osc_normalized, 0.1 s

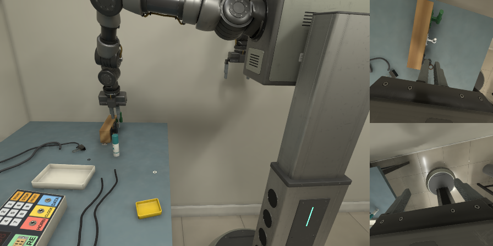R 451 76 295, 0 0 -100, 0 -100 0, 110. L 324 678 123, 28 -1 -96, -4 -100 0, 14. Base. Camera -675 501 514, 91 -13 -39, -12 -99 5

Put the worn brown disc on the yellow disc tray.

[0.000, 0.000, 0.000, 0.000, 0.000, 0.000, -1.00, -0.111, -0.041, 0.010, -0.006, 0.011, 0.014, 0.81, 0.000, 0.000, 0.000]
